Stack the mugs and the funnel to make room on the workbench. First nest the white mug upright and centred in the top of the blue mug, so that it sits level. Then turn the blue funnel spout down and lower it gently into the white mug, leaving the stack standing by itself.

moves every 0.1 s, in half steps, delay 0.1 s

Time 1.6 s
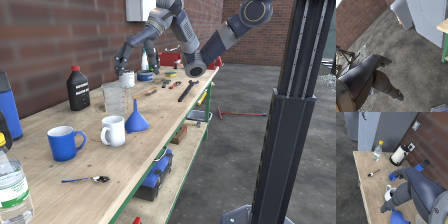C521 R476535422502599485409495459096t515488623i521606624m504606625r487607622l472604602e527539491 L581521352500600500532500595096t515512623i521394624m504394625r487393622l472396602e665485355

R469542522494538497500e528536473
R467544522494538499500e528534471
R467542522494536499500e527530469
R469542522494536497500
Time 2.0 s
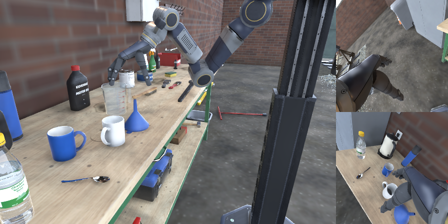C521 R468544427499598480401496487096t515488623i521606624m504606625r487607622l472604602e533548484 L581522352500600500532500595096t515512623i521394624m504394625r487393622l472396602e665485355

R469542522494538497500
R467544522494538499500
R465552524494532499500
R460562527496524499500
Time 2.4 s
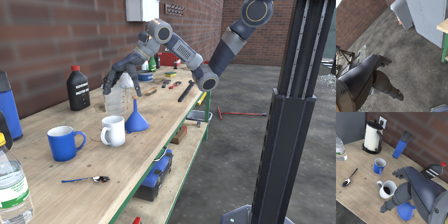C521 R459556432495597476402499518096t515488623i521606624m504606625r487607622l472604602e538552480 L581521352500600500532500595096t515512623i521394624m504394625r487393622l472396602e665485355

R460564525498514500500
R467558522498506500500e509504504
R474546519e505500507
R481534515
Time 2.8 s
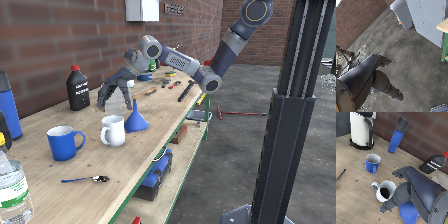C521 R451569436494597475404501527096t515488623i521606624m504606625r487607622l472604602e541554479 L581521352500600500532500595096t515512623i521394624m504394625r487393622l472396602e665485355

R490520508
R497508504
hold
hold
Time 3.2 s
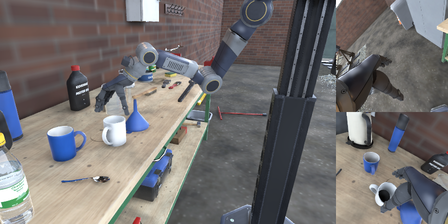C521 R448574438493597475404500527096t515488623i521606624m504606625r487607622l472604602e541554480 L581521352500600500532500595096t515512623i521394624m504394625r487393622l472396602e665485355

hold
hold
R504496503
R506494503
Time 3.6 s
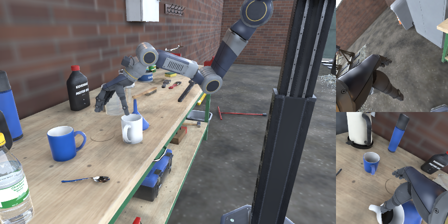C521 R448573438493597475404500527096t515488623i521606624m504606625r487607622l472604602e541554480 L581521352500600500532500595096t515512623i521394624m504394625r487393622l472396602e665485355

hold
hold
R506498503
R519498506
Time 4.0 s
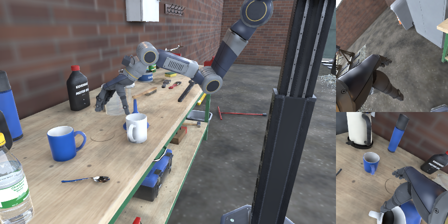C521 R449573438493597475404500527096t515488623i521606624m504606625r487607622l472604602e542554480 L581521352500600500532500595096t515512623i521394624m504394625r487393622l472396602e665485355

R535498511500502500500e531518490
R550498516e550528475
R561498520500502500500e562530465
R563500521e563526468 L504498501
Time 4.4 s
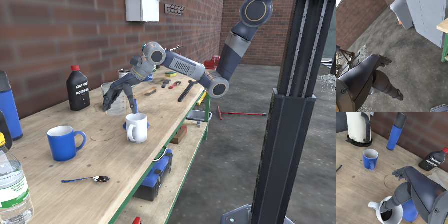C521 R456573440493597475404500528096t515488623i521606624m504606625r487607622l472604602e548558477 L581521352500600500532500595096t515512623i521394624m504394625r487393622l472396602e665485355

R557500519500502500500e556520472
R546500517
R534500513
R519500508
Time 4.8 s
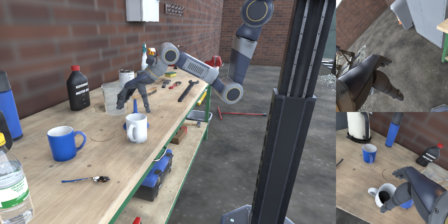C521 R467573444492597475404500529096t515488623i521606624m504606625r487607622l472604602e561562471 L582521352500600500532500595096t515512623i521394624m504394625r487393622l472396602e664485355

R507498503
hold
hold
R504510501
R504524501
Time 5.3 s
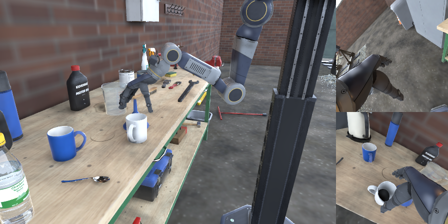C521 R469573445493597475404500529096t515488623i521606624m504606625r487607622l472604602e563563471 L581521352500600500532500595096t515512623i521394624m504394625r487393622l472396602e664485355

R504536501
R504542503
R502540502
R502534502
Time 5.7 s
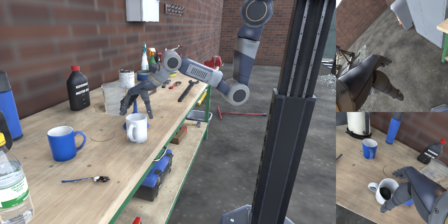C521 R469581445493597475404500529096t515488623i521606624m504606625r487607622l472604602e567564469 L581521352500600500532500595096t515512623i521394624m504394625r487393622l472396602e664485355

R504528501
R504520501
R504508501500502500500
hold
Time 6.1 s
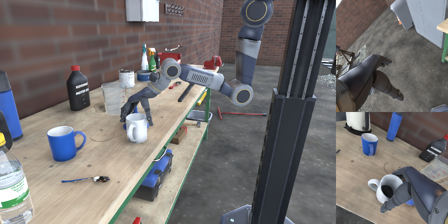C521 R469587445493597475404500529096t515488623i521606624m504606625r487607622l472604602e570564468 L581521352500600500532500595096t515512623i521394624m504394625r487393622l472396602e664485355

R502498500
hold
R502498502t500504501i500496501m500496500r500496500l500497502
Rt500512501i500488501m500488500r500488500l500491505
Rt500510501i500487501m500488500r500488500
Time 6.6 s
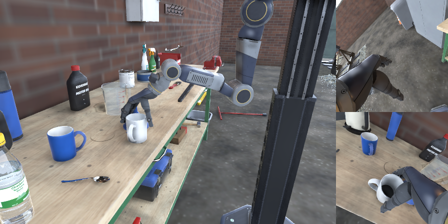C521 R469588444493597475405500530096t515489623i521604625m504605625r487606622l472604603e571564468 L581521352500600500532500595096t515512623i521394624m504394625r487393622l472396602e664485355

Rt500512500i500489500m500488500r500488500l501491504
Rt500512500i500490500m500488500r500488500l501490503
Rt500505500i500498500m500499500r500495500l500495502
Rt500513501i500495501m500499500
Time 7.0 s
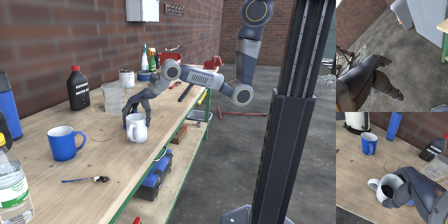C521 R469588445493597475405500530073t515502624i521591625m504591625r488589622l473591608e571564468 L581521352500600500532500595096t515512623i521394624m504394625r487393622l472396602e664485355

Rt501522500i500491501m500498500l500501500
Rt501523500i499489501m500496500
Rt502523499i499485500m500493500r500498500l500498500
Rt502521499l500498500
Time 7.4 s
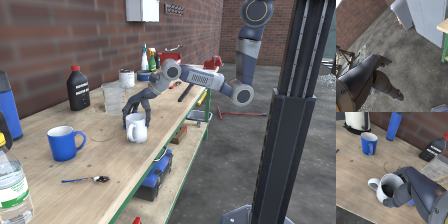C521 R469588445493597475405500530072t515505625i521592626m504592626r487588622l472590609e571564468 L581521352500600500532500595096t515512623i521394624m504394625r487393622l472396602e664485355

hold
Rm501493499
R504494501
R502480500
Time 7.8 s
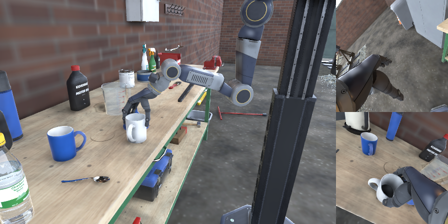C521 R469588445493597475405500530071t516505625i521591626m504591626r488586622l472588609e570564468 L581521352500600500532500595096t515512623i521394624m504394625r487393622l472396602e664485355

R498458500
R496434499t500522499
R494416497
R493400495
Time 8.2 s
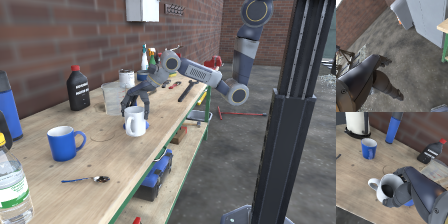C521 R468580444493597475405500530071t515505625i521591626m504591625r488586622l472588609e566563469 L581521352500600500532500595096t515512623i521394624m504394625r487393622l472396602e664485355

R487394493
R465408481500498500500
R441432468
R423462458500498500500
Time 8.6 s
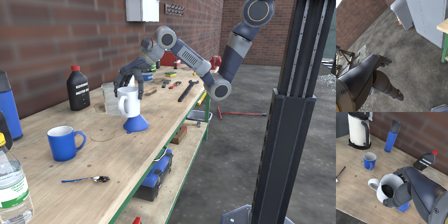C521 R462558441493597475404500529071t514505625i521591626m504591625r487586622l472588609e549559472 L582521352500600500532500595096t515512623i521394624m504394625r487393622l472396602e664485355

R412484452500498502500
R406494449500496502500
R406496449500496502500
R408496451t502522499
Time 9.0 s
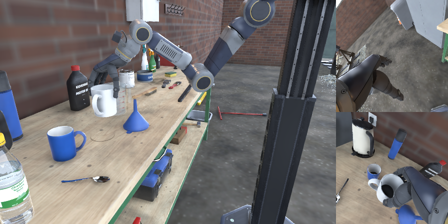C521 R444555431494597476404501527071t514505625i521591626m504591625r487586622l472588609e531549469 L581521352500600500532500595096t515512623i521394624m504394625r487393622l472396602e665485355

R410496452500498502500
R415498457
R424502461499498504500
R439506468
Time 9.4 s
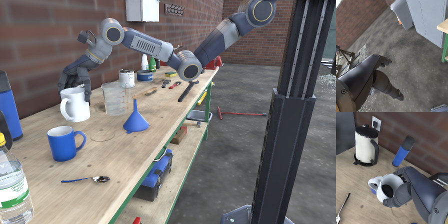C521 R424555420495597476403501526071t515505625i521591626m504591625r488586622l472588609e517536462 L581521352500600500532500595096t515512623i521394624m504394625r487393622l472396602e665485355

R452508476500498502500
R465508483
R478508490
R491504496
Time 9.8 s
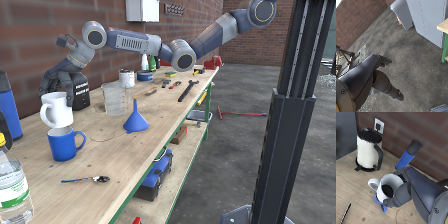C521 R412558413495597475403501524071t515505625i521591626m504591625r488586622l472588609e511526455 L581521352500600500532500595096t515512623i521394624m504394625r487393622l472396602e665485355

hold
hold
hold
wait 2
R505508505498500502500t503522499m500493500
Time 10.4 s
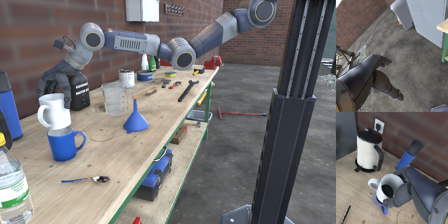C521 R411558413494597475403500524071t515505625i521591626m504591625r487586622l472588609e510524454 L581521352500600500532500595096t515512623i521394624m504394625r487393622l472396602e665485355

R507520507496500501500
R507522505496500499500
R506512503
R504508503
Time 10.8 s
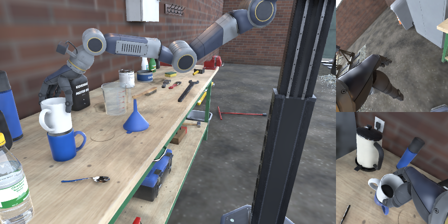C521 R411562414494596473403500524071t516505625i521591626m504591625r488586622l472588609e511527455 L581521352500600500532500595096t515512623i521394624m504394625r487393622l472396602e665485355

R504506503
R504502501
R506500501
hold
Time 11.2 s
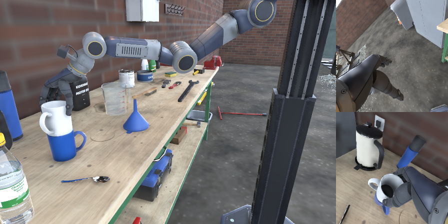C521 R411565414494596473403501524071t516504625i521591626m504591625r488586622l472588609e512527455 L581521352500600500532500595096t515512623i521394624m504394625r487393622l472396602e665485355

R504496503
Rt501522499
hold
R504498501t500517499i500489500m501495499
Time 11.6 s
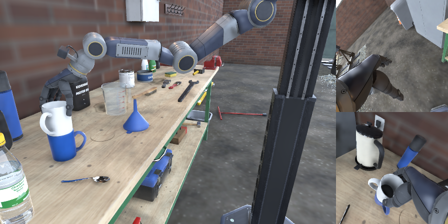C521 R411565414494596473403501524071t516504625i521591626m504591625r488586622l472588609e512527455 L581521352500600500532500595096t515512623i521394624m504394625r487393622l472396602e665485355

Rt500506500i500496500m500498500
R504498503500498500500t500499500i500501500m500501500r500501500l500501500
Rt501498500i500502500m500502500r500503500l500502500
Rt500497500i500503500m500504500r500504500l501501500
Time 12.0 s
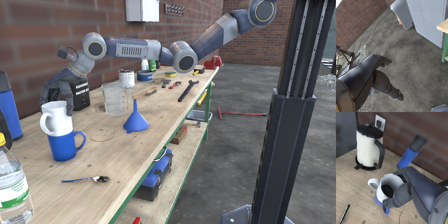C521 R411565414494596473403501523075t516502625i521592625m504592625r487587622l472589609e512527455 L581521352500600500532500595096t515512623i521394624m504394625r487393622l472396602e665485355

Rt500497500i500504500m500505500r500505500l500503499
R504494501t500488499i500509500m500512500r500517500l500514494
R504480501t500488499i500508500m500511500
R504462501i500506499l500510495
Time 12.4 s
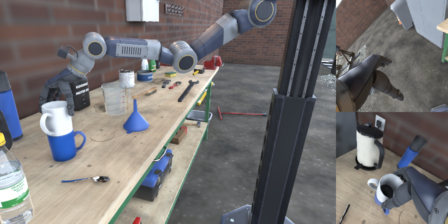C521 R411565414494596473403501523087t516497625i521598626m504599626r487595622l472594607e511527455 L581521352500600500532500595096t515512623i521394624m504394625r487393622l472396602e665485355

R506440503i500504499r500504499
R509428508t499499500r500502500e486478509
R527436530504500499500
R550456555509502498500
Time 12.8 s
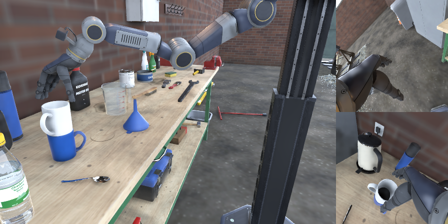C521 R412553414494596473403500523096t516488623i521605624m504606625r487607621l472604602e510524456 L581521352500600500532500595096t515512623i521394624m504394625r487393622l472396602e665485355

R566476570509502498500
R570492579509502498500
R572500581511502496500
R572502579513502496500
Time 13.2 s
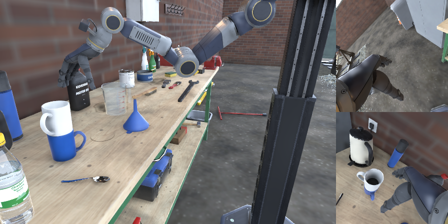C521 R426548430495598480403500525096t515488623i521606624m504606625r487607622l472604602e515533465 L581521352500600500532500595096t515512623i521394624m504394625r487393622l472396602e665485355

R573510577511502496500e541540541
R572518579511500496500e545540541
R570522579513500496500
R570522579513502494500
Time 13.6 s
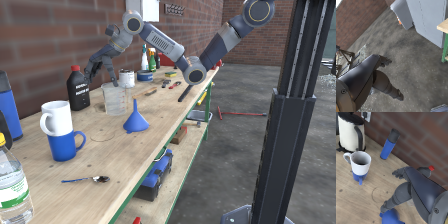C521 R440550447496599489404499526096t515488623i521606624m504606625r487607622l472604602e524543474 L581521352500600500532500595096t515512623i521394624m504394625r487393622l472396602e665485355

R570522579511502494500
R571524577511500496500
R564530570511500498500e563538500
R554536559509500498500e561536481
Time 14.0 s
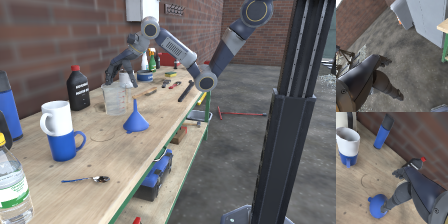C521 R455555464499600497404499527096t515488623i521606624m504606625r487607622l472604602e537552479 L581521352500600500532500595096t515512623i521394624m504394625r487393622l472396602e665485355

R542542547e554530474
R530544532e548524475
R522540523e537518477
R515530517e528512483
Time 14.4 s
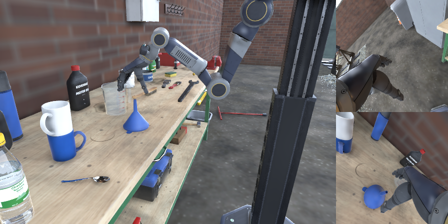C521 R463565473500600500404500527096t515488623i521606624m504606625r487607622l472604602e550559474 L581521352500600500532500595096t515512623i521394624m504394625r487393622l472396602e665485355

R510516510
hold
R504498503500502500500
hold
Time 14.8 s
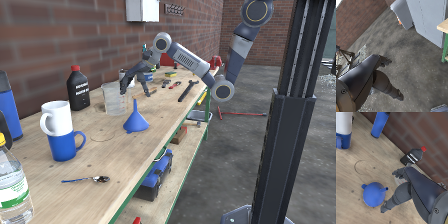C521 R464568475500600500404500527096t515488623i521606624m504606625r487607622l472604602e554560472 L581521352500600500532500595096t515512623i521394624m504394625r487393622l472396602e664485355

hold
R500510500t500506501i500492501m500496500r500496500l500497502
R500524500t500513501i500484501m500488500r500488500l500491505
R502536500t500514501i500486501m500488500
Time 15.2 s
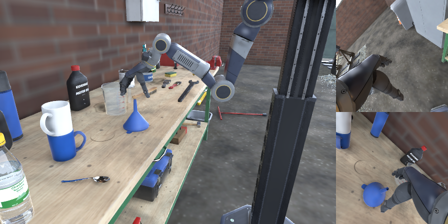C521 R464570475500600500404500528096t515491624i521600625m504604625r487604622l472603603e554561472 L581521352500600500532500595096t515512623i521394624m504394625r487393622l472396602e664485355

R502542500i500488500m500488500r500489500l500491504
R500540500i500488500m500488500r500489500l500490503
R500534500i500489500m500488500r500489500l500491502
R502526500t500502498i500488500m500488500r500489500l500487501
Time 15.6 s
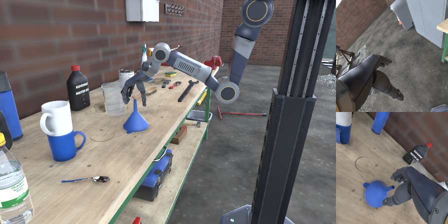C521 R463578474500600500404500528065t515504626i521582626m504587625r487588622l472589609e558562470 L581521352500600500532500595096t515512623i521394624m504394625r487393622l472396602e664485355

R502518500t500509500i500489500m500488500r500488500l500488500
R502510500t500511500i500494500m500489500r500488500l500489500
Rt500511500i500496500m500495500r500495500l500496500
Rt500510500m500496500r500495500l500497500
